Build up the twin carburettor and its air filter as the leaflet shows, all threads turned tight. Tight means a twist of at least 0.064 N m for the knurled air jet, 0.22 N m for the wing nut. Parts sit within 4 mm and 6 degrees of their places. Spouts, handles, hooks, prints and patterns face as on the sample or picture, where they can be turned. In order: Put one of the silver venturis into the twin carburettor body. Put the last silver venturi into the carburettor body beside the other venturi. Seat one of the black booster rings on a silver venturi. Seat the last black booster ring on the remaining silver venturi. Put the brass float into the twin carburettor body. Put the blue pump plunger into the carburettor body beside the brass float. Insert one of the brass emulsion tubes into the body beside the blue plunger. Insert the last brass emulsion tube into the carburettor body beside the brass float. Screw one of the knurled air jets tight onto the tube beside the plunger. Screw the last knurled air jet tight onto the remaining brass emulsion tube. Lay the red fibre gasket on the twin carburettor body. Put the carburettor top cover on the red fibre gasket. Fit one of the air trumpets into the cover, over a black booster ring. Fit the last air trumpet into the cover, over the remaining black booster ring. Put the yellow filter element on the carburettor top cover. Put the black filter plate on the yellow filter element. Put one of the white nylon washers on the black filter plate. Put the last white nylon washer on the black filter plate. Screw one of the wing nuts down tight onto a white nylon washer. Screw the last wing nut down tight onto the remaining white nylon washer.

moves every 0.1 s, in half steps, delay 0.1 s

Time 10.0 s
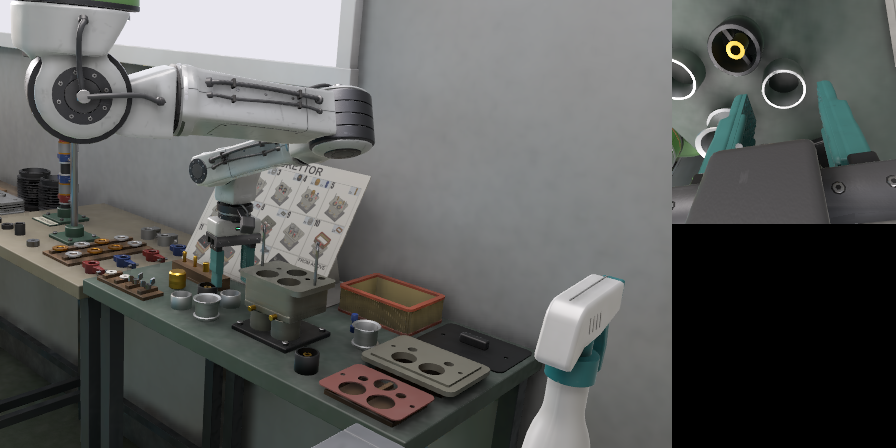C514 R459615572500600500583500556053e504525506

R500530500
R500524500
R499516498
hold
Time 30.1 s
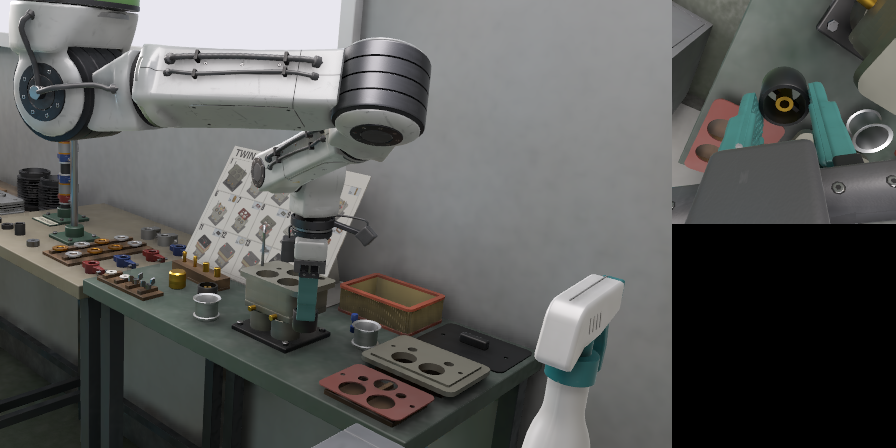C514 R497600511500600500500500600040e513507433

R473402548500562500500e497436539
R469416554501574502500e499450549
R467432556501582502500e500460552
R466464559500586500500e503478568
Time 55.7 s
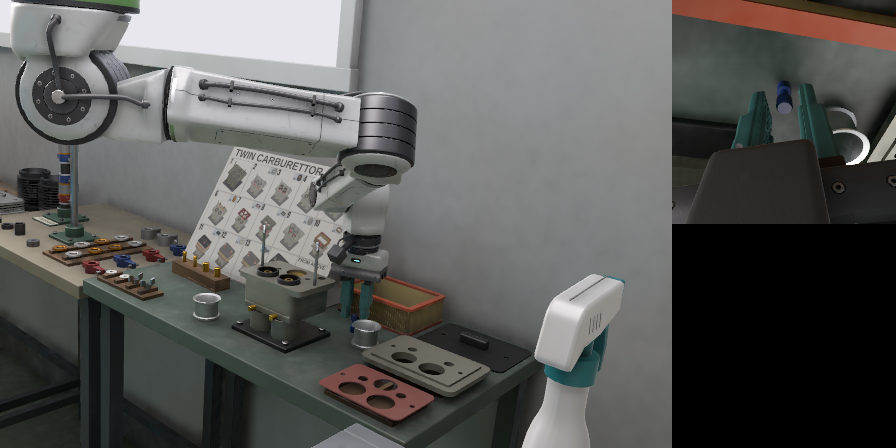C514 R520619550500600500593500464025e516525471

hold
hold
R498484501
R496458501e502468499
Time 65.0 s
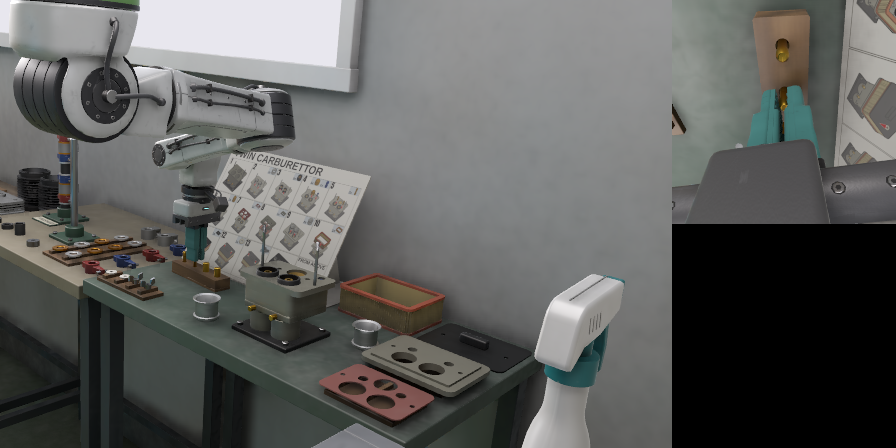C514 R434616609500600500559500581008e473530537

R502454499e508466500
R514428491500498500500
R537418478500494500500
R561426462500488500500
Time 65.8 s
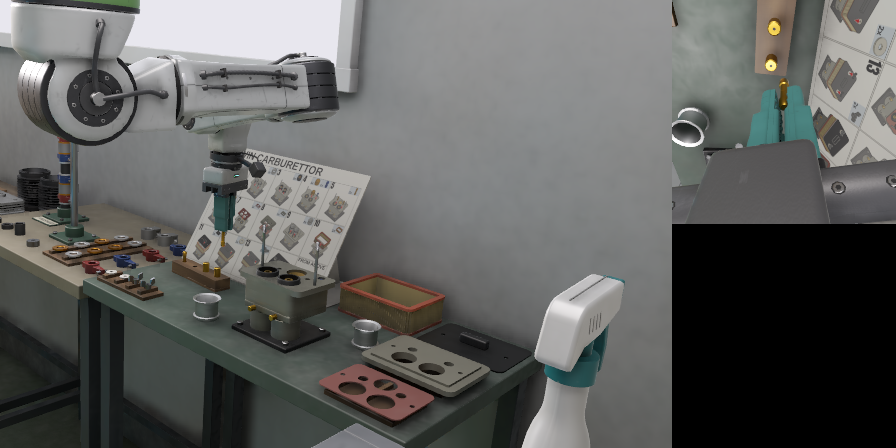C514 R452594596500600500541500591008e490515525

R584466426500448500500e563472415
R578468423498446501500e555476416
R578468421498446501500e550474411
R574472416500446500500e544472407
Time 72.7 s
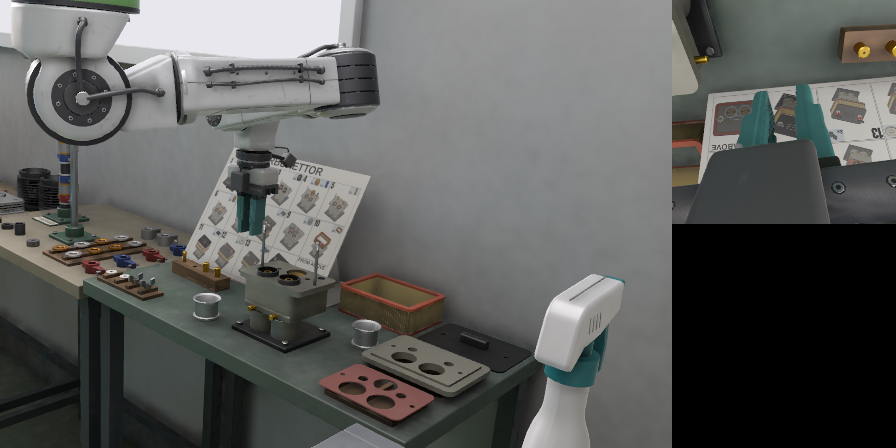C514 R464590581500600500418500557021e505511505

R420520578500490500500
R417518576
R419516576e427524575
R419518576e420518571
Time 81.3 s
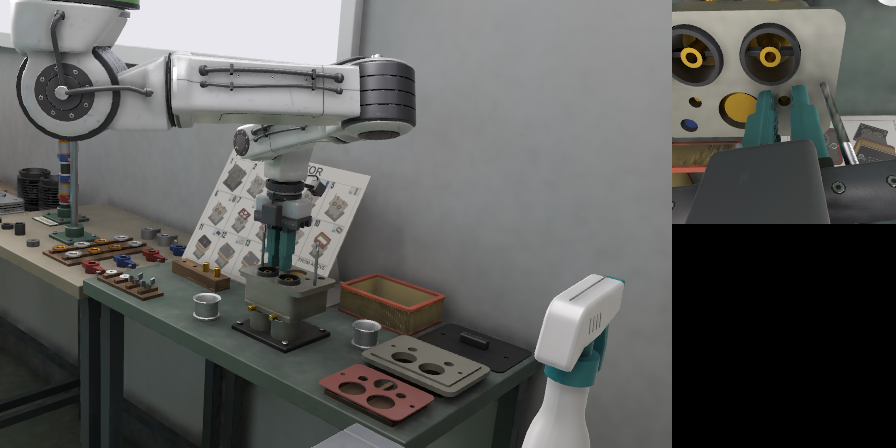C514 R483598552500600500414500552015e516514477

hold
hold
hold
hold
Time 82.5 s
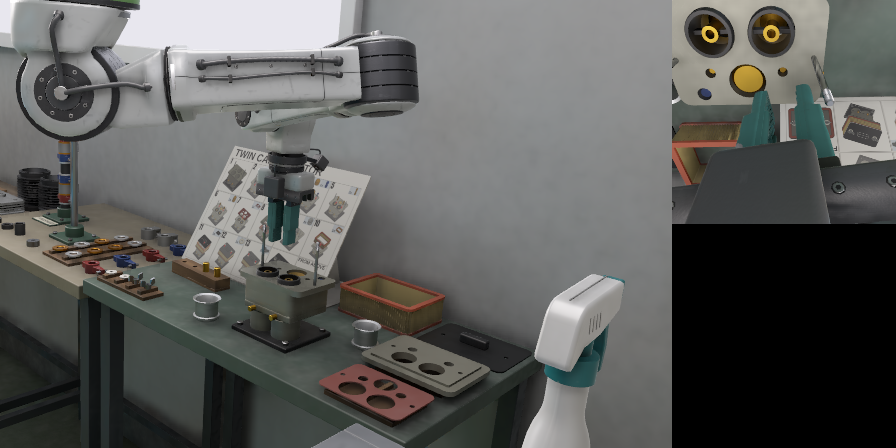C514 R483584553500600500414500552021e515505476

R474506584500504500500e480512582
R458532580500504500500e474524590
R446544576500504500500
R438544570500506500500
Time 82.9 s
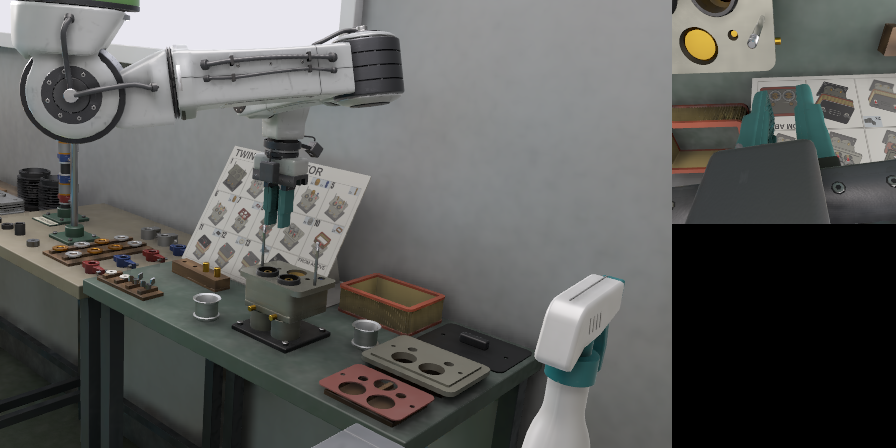C514 R478583569500600500415500553021e511506492

R432544565502506499500
R429544562502506499500e459534576
R426544559e454528573
R426544557500504500500e451530570
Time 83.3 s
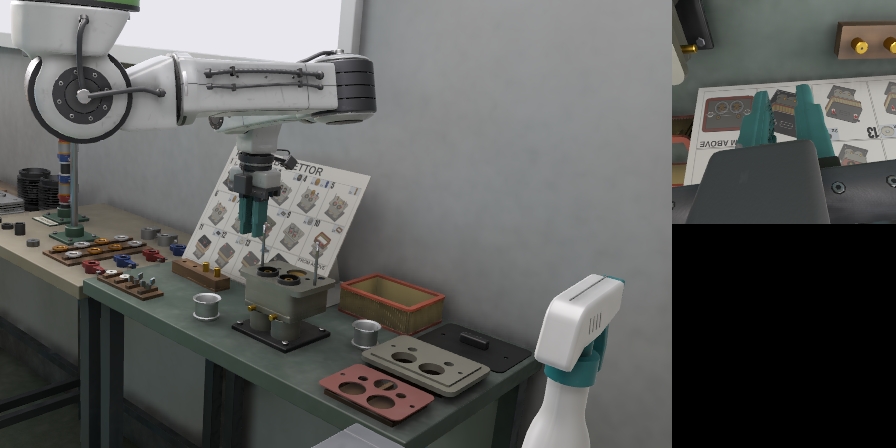C514 R463594585500600500418500557021e500515513

R431550547
R443552539
R465554523
R486550509
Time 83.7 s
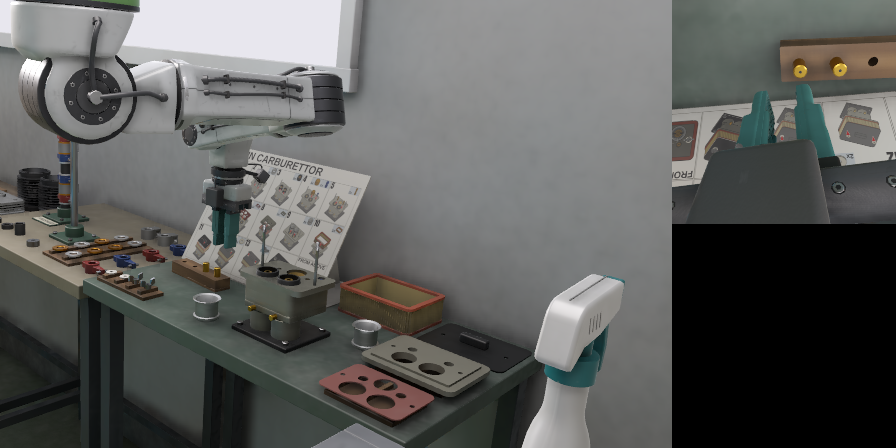C514 R450603593500600499419500558021e492521522

R496532501
hold
R500502500
Re499494503
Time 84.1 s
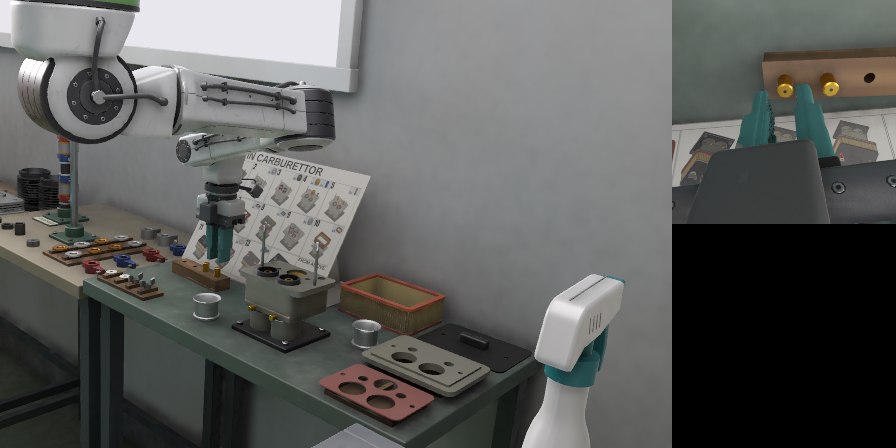C514 R448611595500600499419500558021e490526524

hold
hold
hold
R498512501
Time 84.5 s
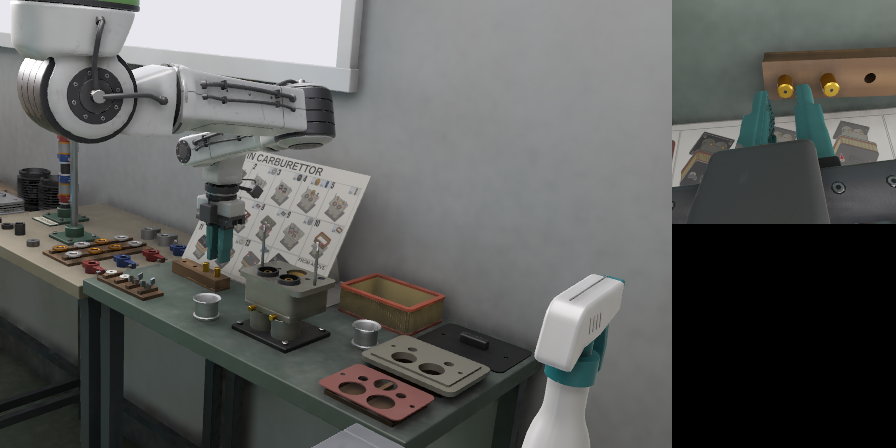C514 R448611595500600499419500558021e490526524

R498524501
R497530499
R500524500
R502516499
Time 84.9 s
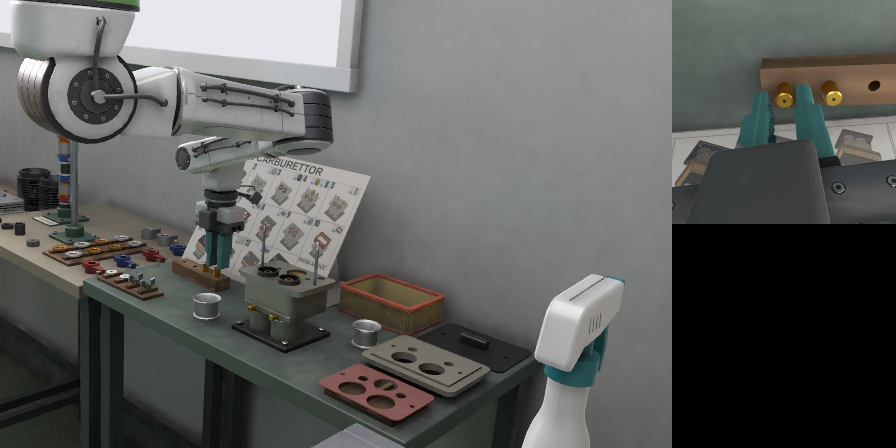C514 R448616595500600499419500558021e489529525

hold
R500502500
hold
hold
hold
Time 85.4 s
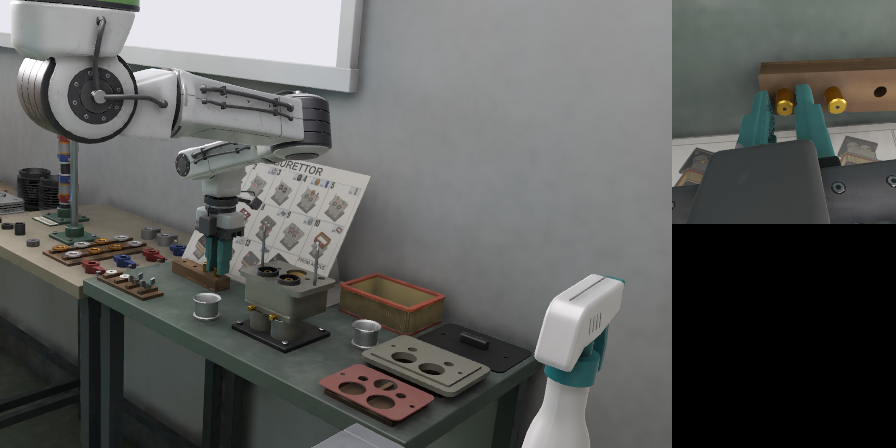C514 R448617595500600499419500558021e489530525

R499498498500500500487
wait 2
R500500500
hold
R500500500
R502486499
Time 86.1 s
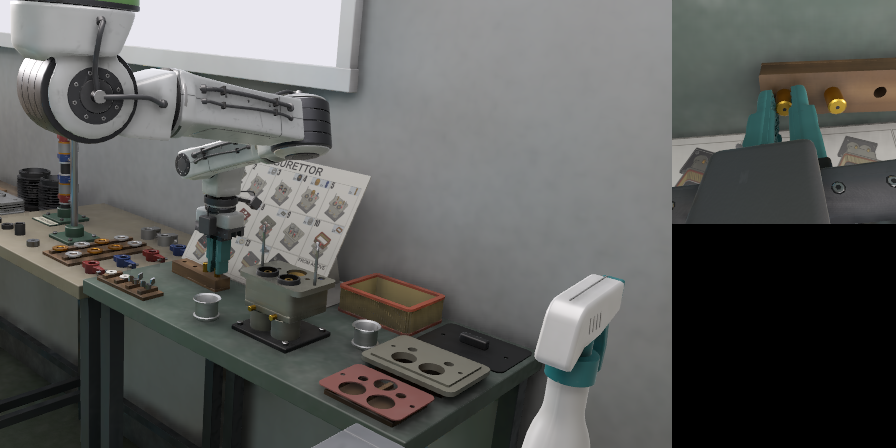C514 R448617595500600499419500558013e489530525

R504458499
R518436490e520456485
R541428477500496500500e537446465
R566432463500488500500
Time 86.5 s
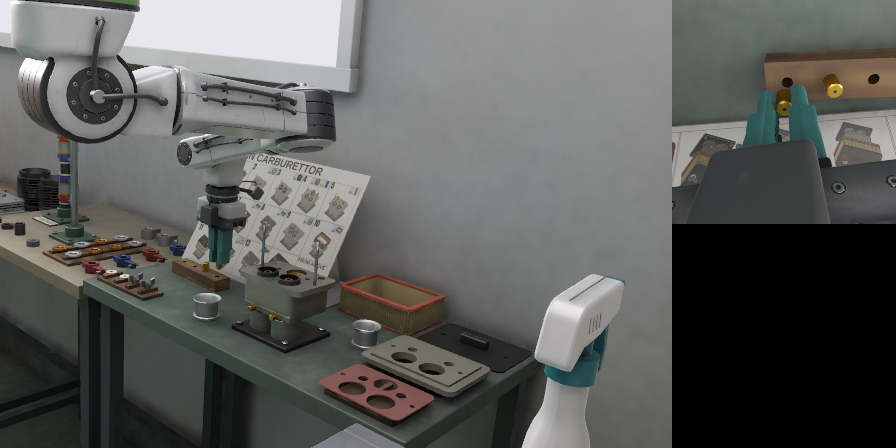C514 R451608593500600500418500558013e493522521

R577442451500482500500
R579446444500476500500e552458427
R576448441500472500500e547454424
R573450437498470501500e542456422
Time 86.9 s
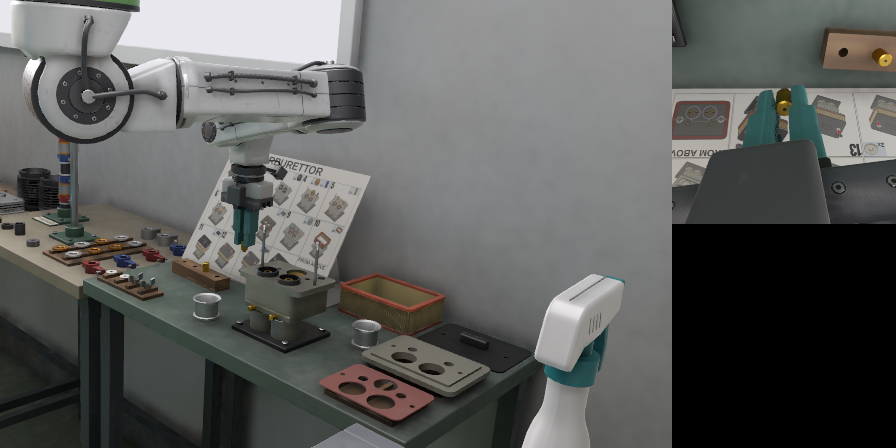C514 R465597584500600500412500548013e502516510

R571454432498468501500e539462417
R569460426500466500500e536470413
R567474418500466500500e532476408
R562486411498468501500e528482403
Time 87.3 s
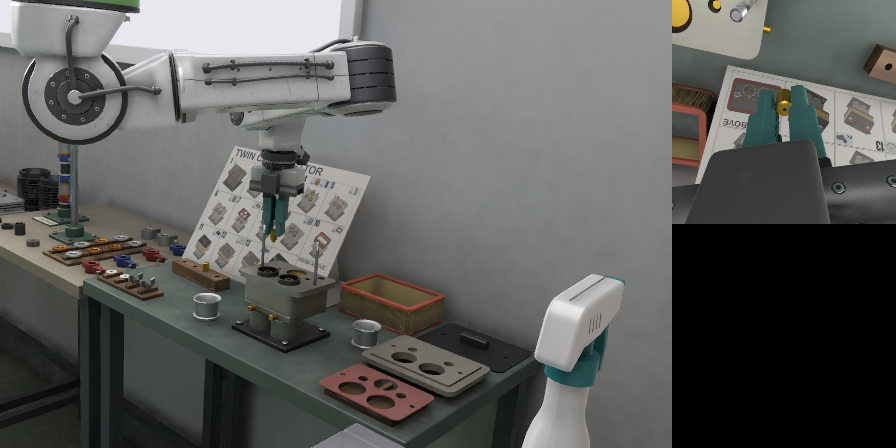C514 R481587568500600501403500523013e512506487

R557496407498470501500e523488400
R550502407500476500500e518492398
R544510407500484500500e510496407
R533522425
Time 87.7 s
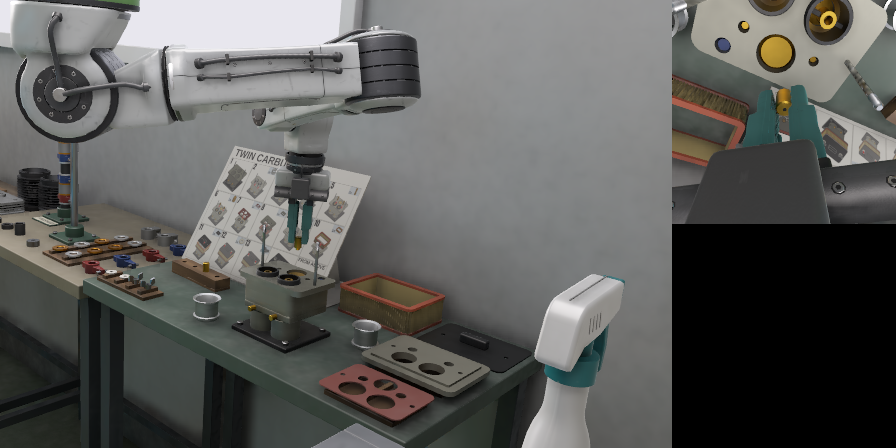C514 R492586551500600500400500505013e516505471

R518538457
R505538484
R501522496
R502506499499500498500
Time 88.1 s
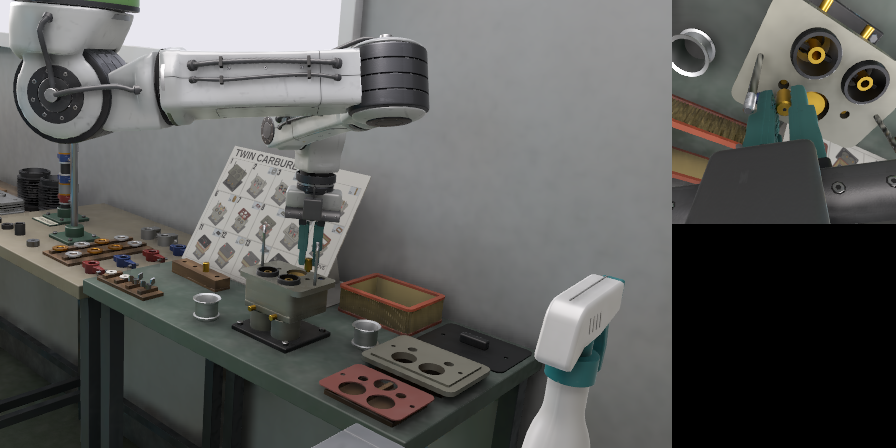C514 R496592540499600500400499502013e517508461

R500502500
hold
hold
hold
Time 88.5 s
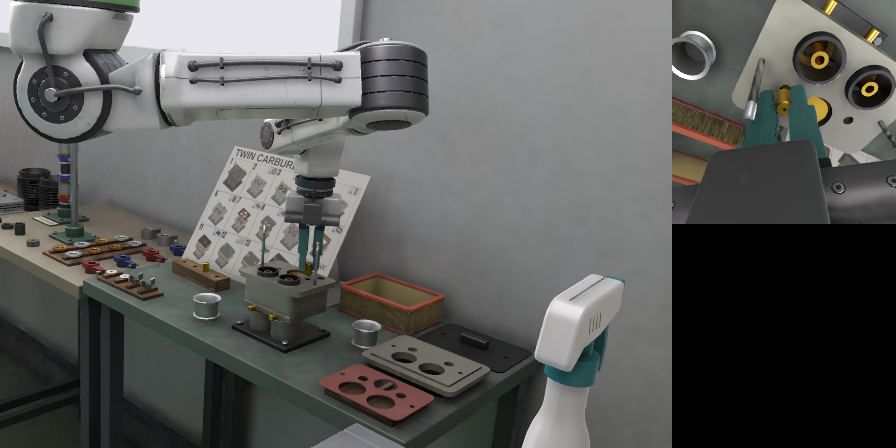C514 R497593540500600500400500502013e517509461

R500500500
R499504498
R497508499
R497508499
R500506500
R500506500
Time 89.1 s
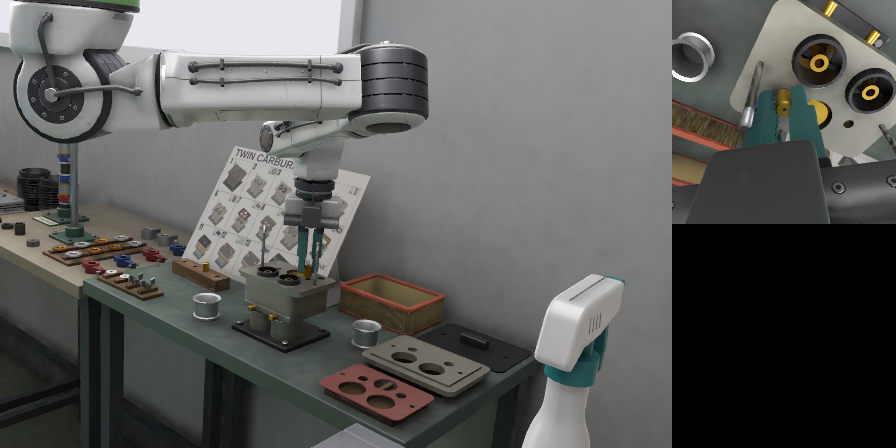C514 R496595540500600500400500502013e517510461

R500504500
R500500500
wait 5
R499500498
hold
hold
R501502497
R501504497
hold
hold
R499504498500544500500
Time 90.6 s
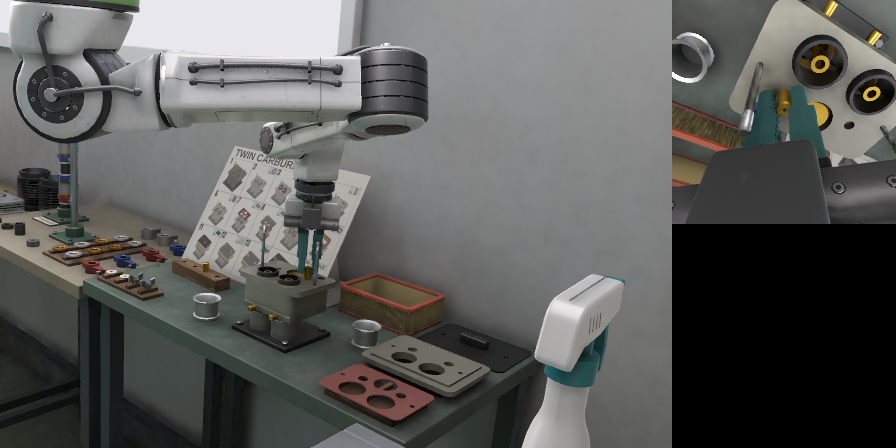C514 R496595540500600500400500502013e517510461

R499504498500588500500
R499504498500606500500e500514500
R499504498500608500500
R500504500500610500500
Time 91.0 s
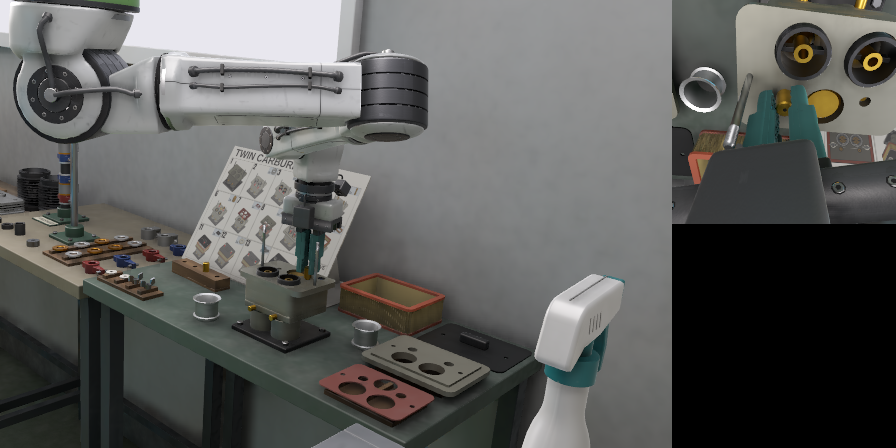C514 R496595540500600500413500549013e517512460

R500504500500610500500e501512497
R500504500500610500500
R500504500500610500500
R500504500500608500500e501520496
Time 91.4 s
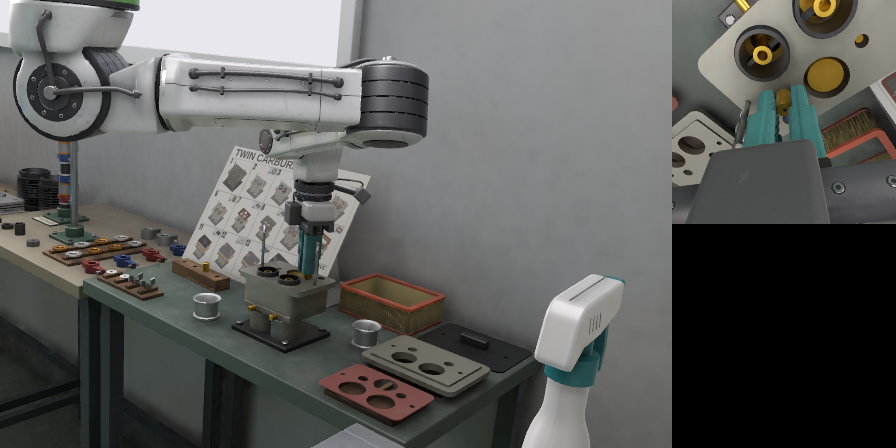C514 R496595540500600500473500596013e517515460

R500504500500608500500
R500504500501610502500e501512497
R500504500501610502500
R502504499500608500500
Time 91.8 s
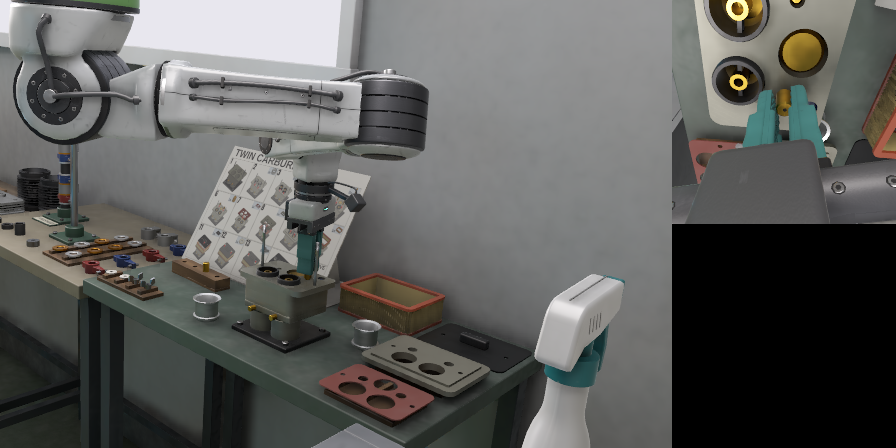C514 R496595540500600500557500582013e517518459

R502504499500608500500
R502504499500610500500e499516498
R503504501500610500500
R502504499500610500500
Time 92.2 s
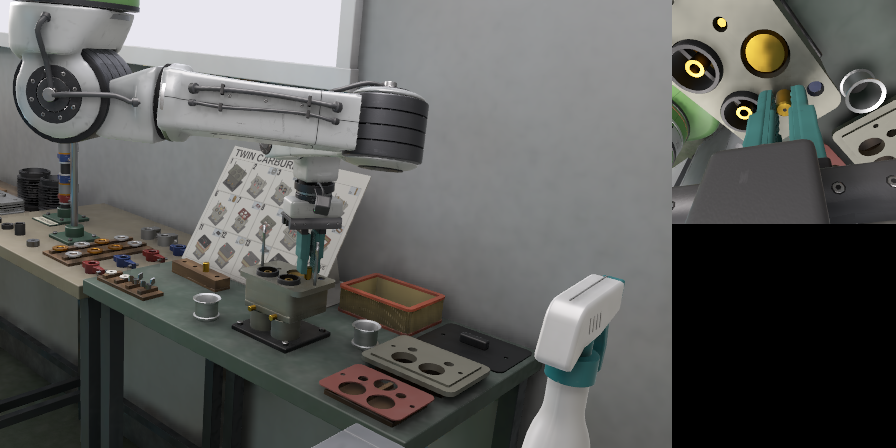C514 R496595540500600500596500527013e517521458

R502504499500610500500e499522496
R502504499500610500500
R502504499500608500500
R502504499500608500500e498522494
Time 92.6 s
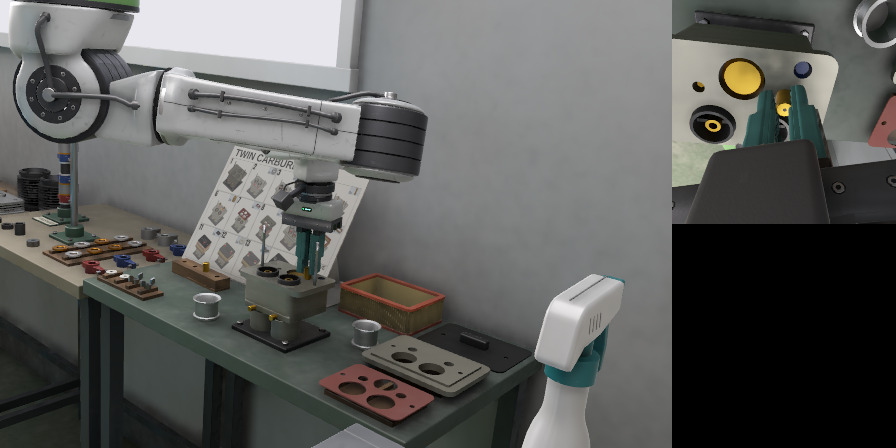C514 R496595540500600500582500443013e517527457

R502504499500610500500
R502504499500610500500e497524497
R502504499500610500500
R501504497500610500500e497520497
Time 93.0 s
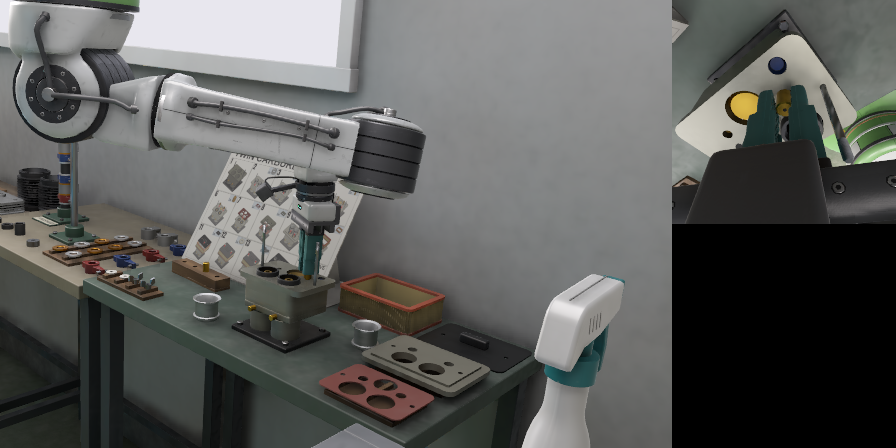C514 R497595540500600500527500404013e517530457

R501504497500602500500
R501504497500566500500
hold
hold
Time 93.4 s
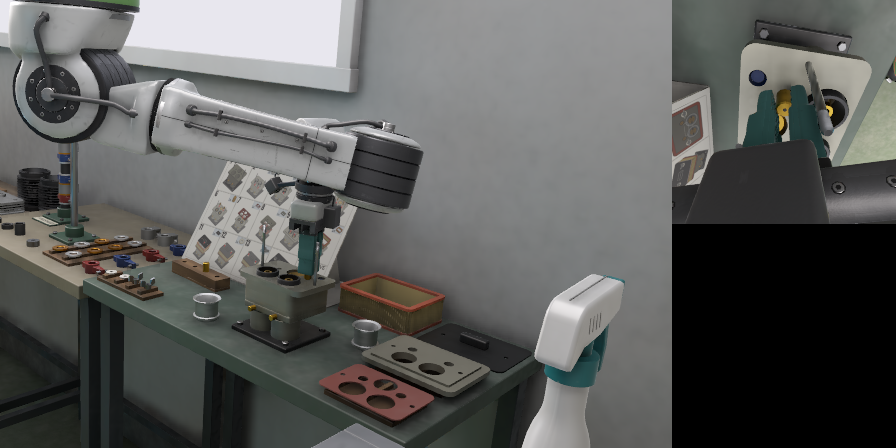C514 R497596540500600500460500408013e516534456

hold
R500500500
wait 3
R500500500500500500510
R500500500500500500506
hold
hold
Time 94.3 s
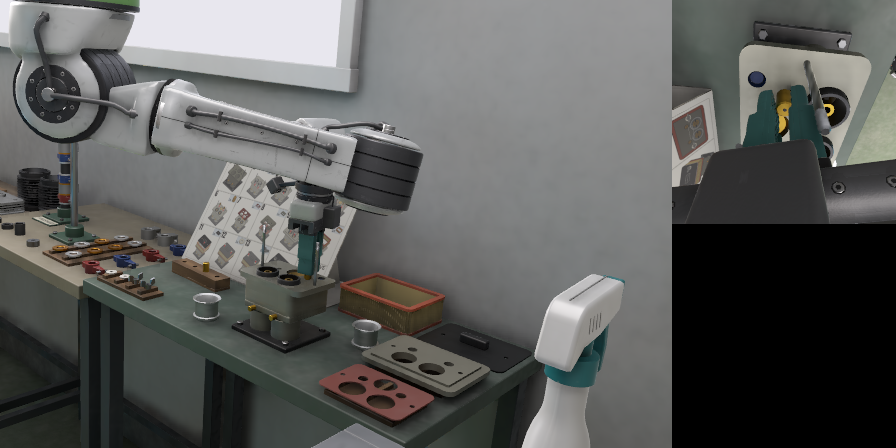C514 R497596540500600500460500408013e516534456

hold
hold
R500500500500484500500
R500502500500440500500
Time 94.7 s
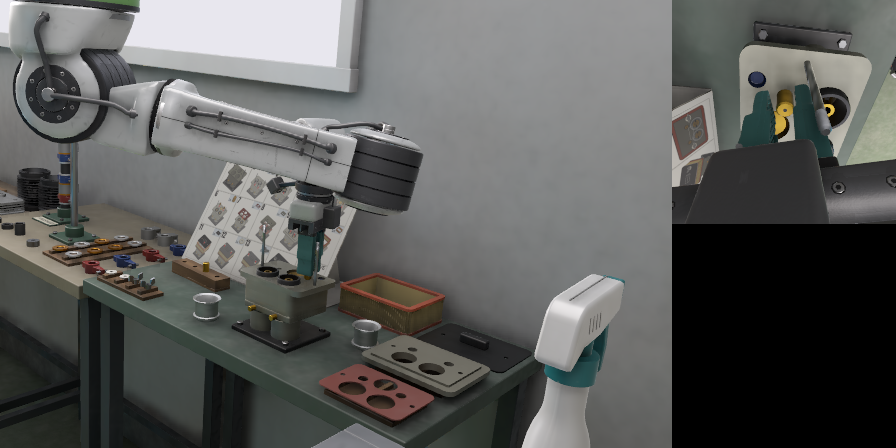C514 R497596540500600500461500408019e516534456

R500502500500402500500e503480503
R500502500500388500500
R500500500502386499500e504474499
R499500498500384500500
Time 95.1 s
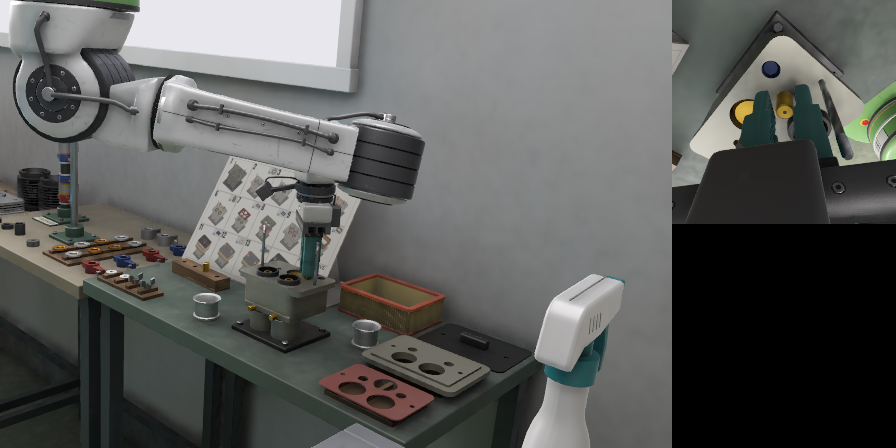C514 R497596540500600500528500404019e516531457

R499498498500384500500e503472503
R498498501500384500500
R500498500500384500500
R500500500500384500500e501482504
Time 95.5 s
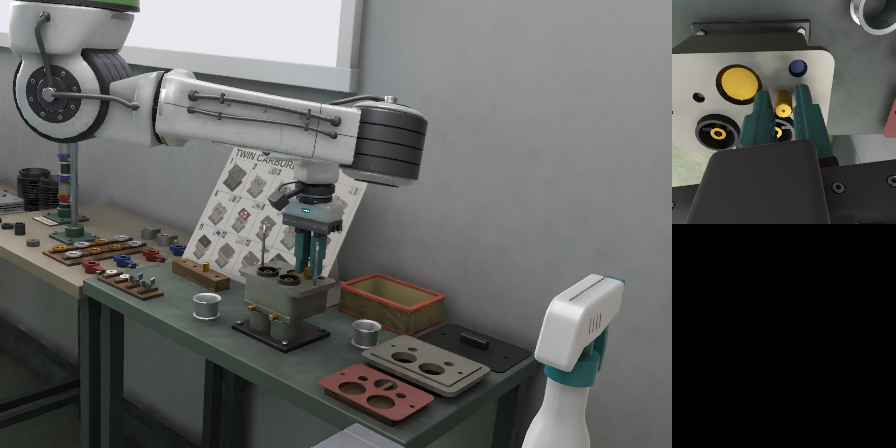C514 R496596540500600500590500457019e517526457

R500500500500386500500
R500498500500386500500e501478504
R500498500500384500500
R499500498500384500500e501476504
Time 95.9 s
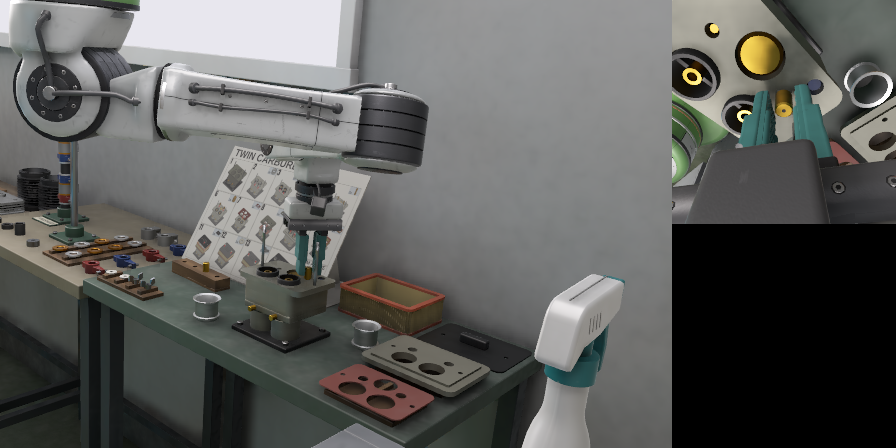C514 R497596540500600500592500538019e517522458

R500500500500384500500
R500498500500384500500
R500496500500384500500e501484502
R500500500500386500500
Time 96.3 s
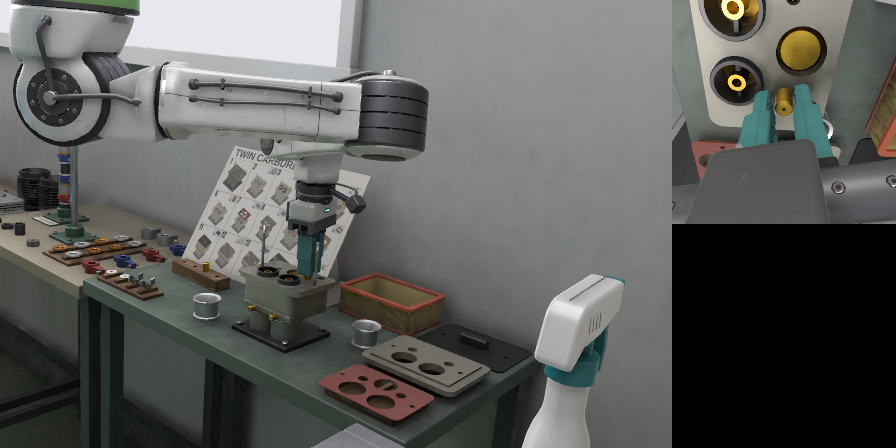C514 R497596540500600500533500594019e517518459

R500500500500386500500e501480502
R500500500500384500500
R500498500500384500500
R499500498500384500500e500484500
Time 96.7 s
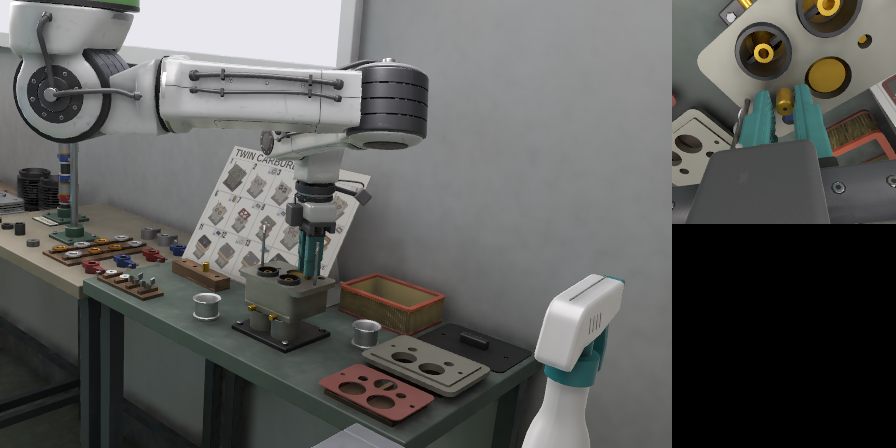C514 R497596540500600500452500588019e517515460

R499500498500402500500
R500498500500446500500
R500500500500482500500
R500498500
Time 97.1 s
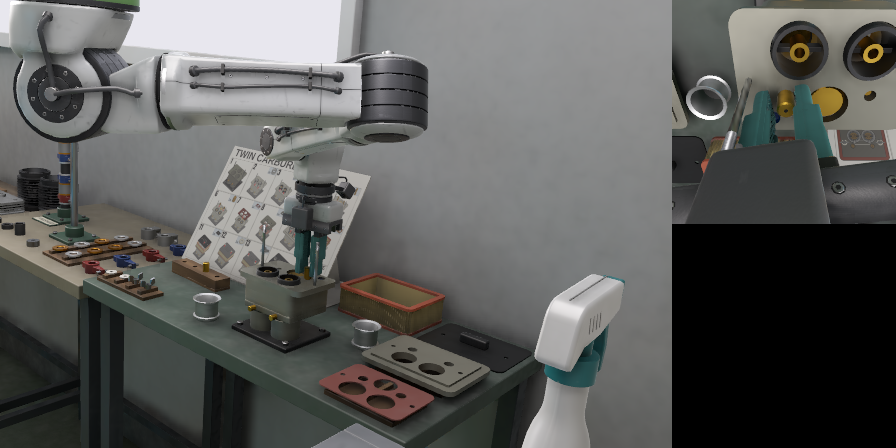C514 R497596540500600500413500549019e517512461

hold
hold
R500500500
hold
R498502501
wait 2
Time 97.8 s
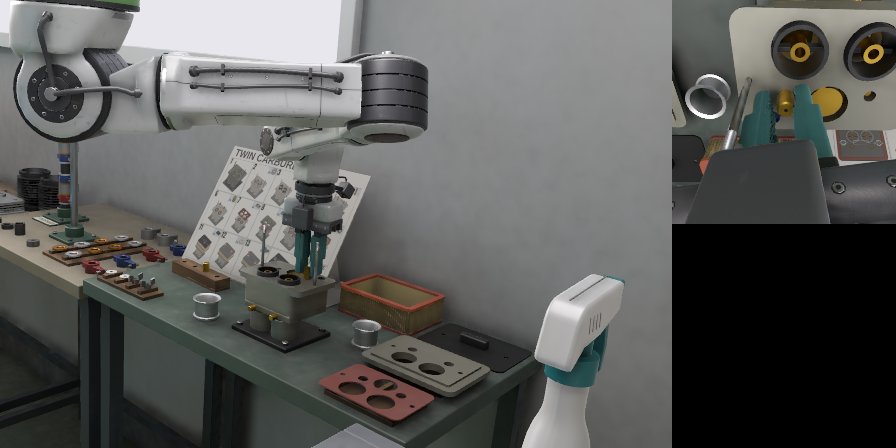C514 R496596540500600500413500549019e517512461

R500498500
hold
R500498500500500500489
hold
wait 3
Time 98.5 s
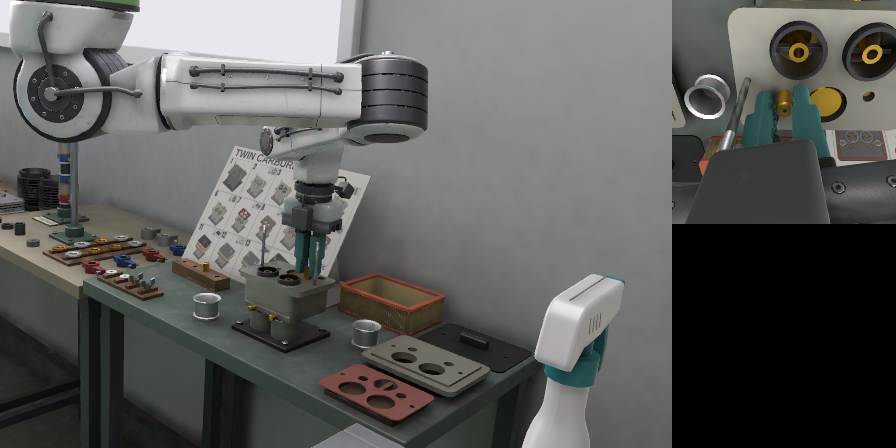C514 R496596540500600500413500549014e517512461

hold
R500500500500504500500
R500500500500534500500
R500500500500576500500e501506496
R500500500500600500500
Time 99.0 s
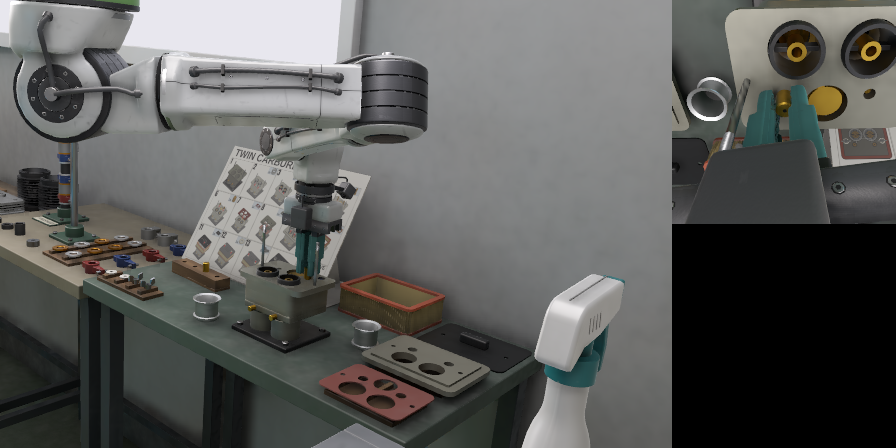C514 R496596540500600499418500557013e517513461

R500500500500602500500
R500500500500582500500
R500500500500556500500e500504500
R500500500500540500500
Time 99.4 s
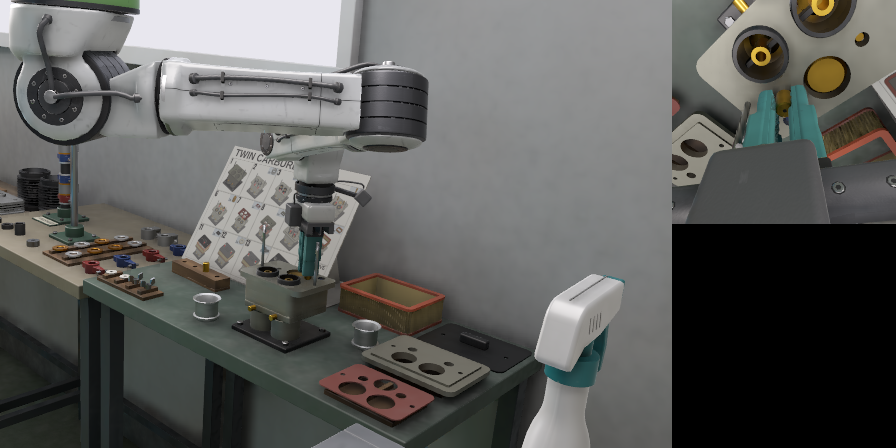C514 R496596540500600500471500596013e517516460

R500500500500536500500
R500500500500534500500
R500500500500536500500
R500500500500558500500
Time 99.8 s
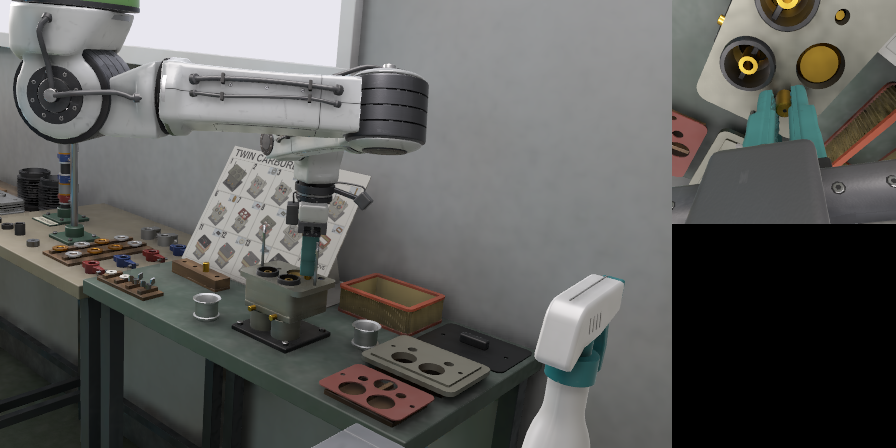C514 R496596540500600500499500600013e517516460

R500500500500584500500e501508497
R500500500500600500500
R500500500500606500500
R500500500500606500500e499518498
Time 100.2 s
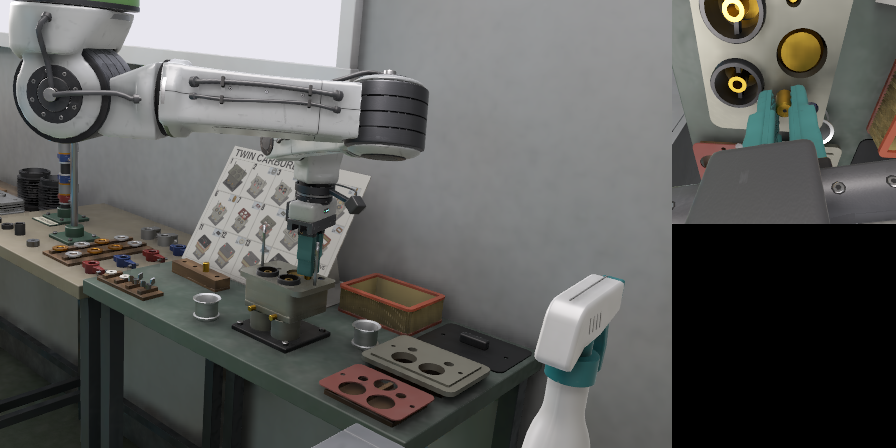C514 R496596540499600500560500580013e517520459

R500500500500606500500
R500500500500606500500e499512498
R500500500500606500500
R500500500500606500500
